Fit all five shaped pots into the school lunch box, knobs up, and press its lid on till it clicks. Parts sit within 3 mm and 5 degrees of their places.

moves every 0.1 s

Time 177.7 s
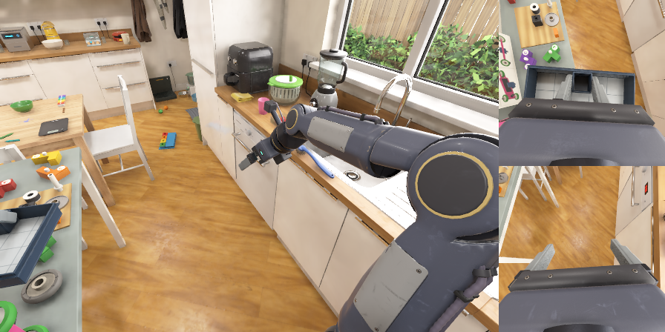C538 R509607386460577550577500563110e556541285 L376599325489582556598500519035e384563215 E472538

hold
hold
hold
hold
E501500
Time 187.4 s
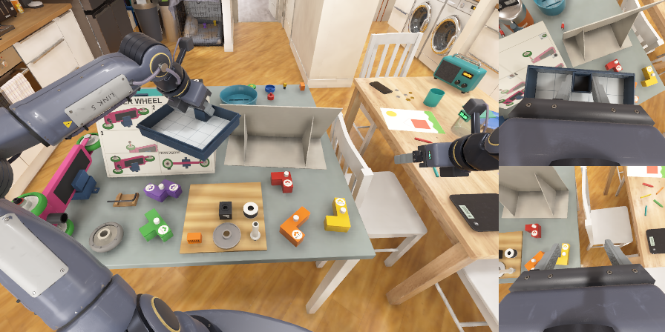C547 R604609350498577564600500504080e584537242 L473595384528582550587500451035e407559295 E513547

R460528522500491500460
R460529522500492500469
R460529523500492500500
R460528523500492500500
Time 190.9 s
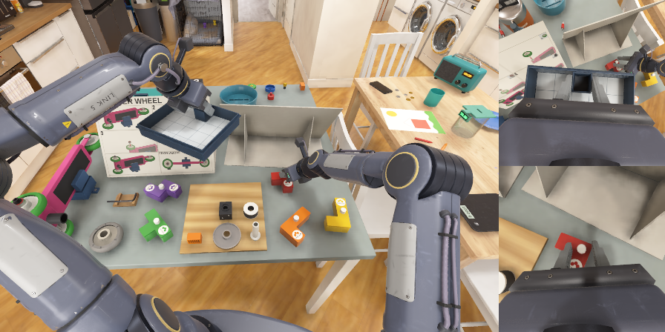C547 R537672394469578555587500549038e572574305 L473595384528582550587500451035e407559294 E513547

hold
R501499499500500500462
hold
hold
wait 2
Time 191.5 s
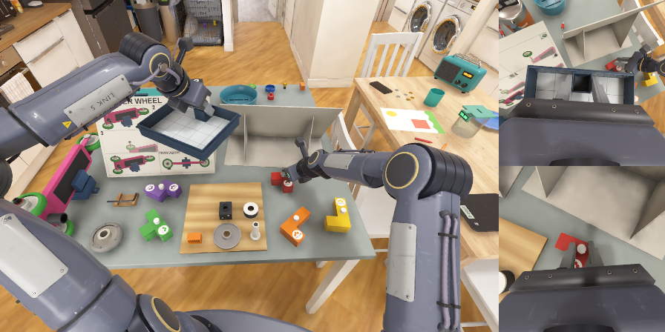C547 R537672394469578555587500549017e572574305 L473595384528582550587500451035e408559294 E513547

hold
hold
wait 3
R500492499e500497498 L507504500500499500500
R500482499e499491495 L515511502500498500500
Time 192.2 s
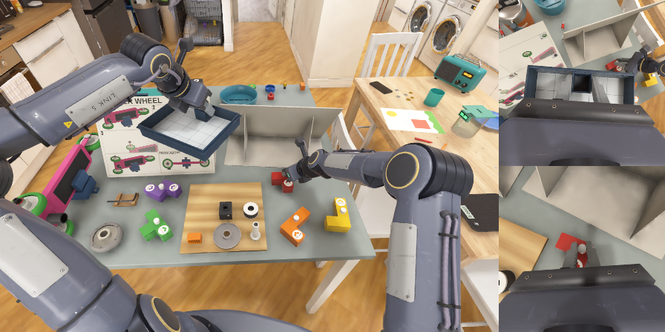C547 R537671394469578555587500549016e572573305 L474596384528582550588500452035e408559295 E513547

R501471499e496484491 L523519503500496501500
R503463498e496480487 L531525504500495501500
R512460496e503478483 L537530506499494500500
R525462493e512480482 L539533507499494500500
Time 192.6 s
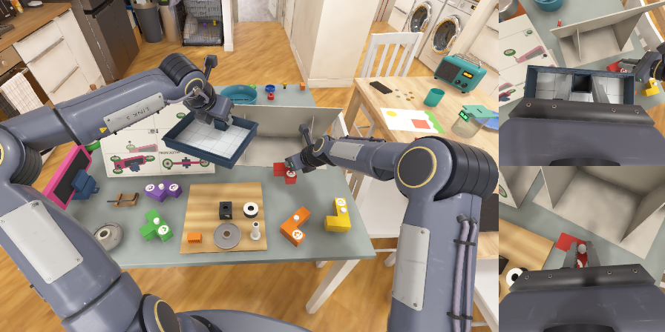C547 R540656393469578555587500549016e572564299 L486608387524582552591500458035e415560304 E513547

R536469491e521485481 L541534507500494500500
R543475489e526490482 L542534507500493500500
R546477489e526491481 L542535507500493501500
R546476489e524492482 L542535507500493501500
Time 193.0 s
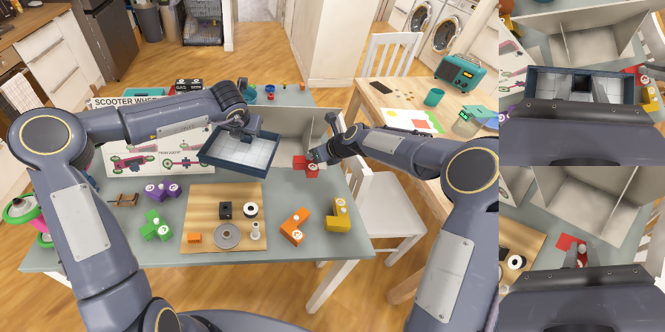C547 R557644389469578555587500549016e581558290 L504623391518582554595501468035e428565317 E513547

R545477489e522494482 L541535507500493500500
R544477489e520496483 L540534507499493500500
R545477489e518497484 L540534508499493500500
R544478489e516498486 L541533508500494500500
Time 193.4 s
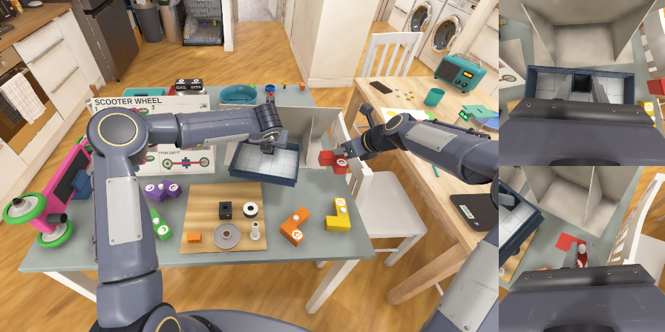C547 R577634385469578555587500549016e590555281 L522639395512583555598501478035e446574329 E513547

R538480490e513499489 L541533508500494500500
R532483492e510500492 L540533508500493500500
R523487494e507501496 L536530507500493500500
R515491496e505501498 L531525506499494500500
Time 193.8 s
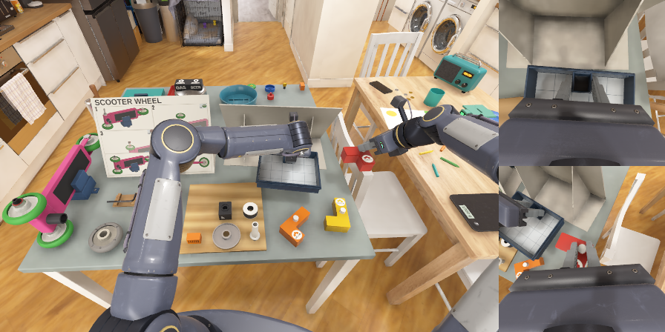C547 R591628381468578555587500550016e595555276 L539654398506583556599501488035e466586335 E513547

R507495497e502502500 L523518504499496500500
Re500502502 L514511502500498500500
L506504501
hold
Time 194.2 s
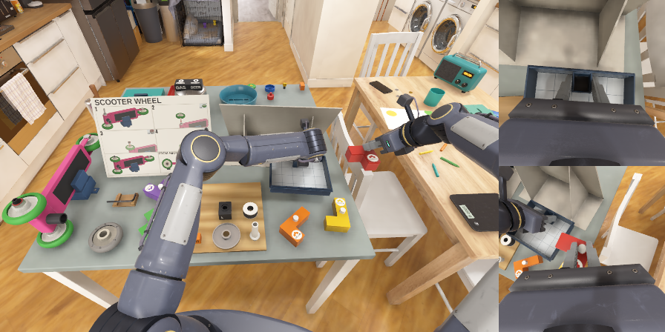C547 R593626381469578555587500549016e595555276 L547660400503583556600501492035e476592335 E513547

hold
hold
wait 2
R497499499
hold
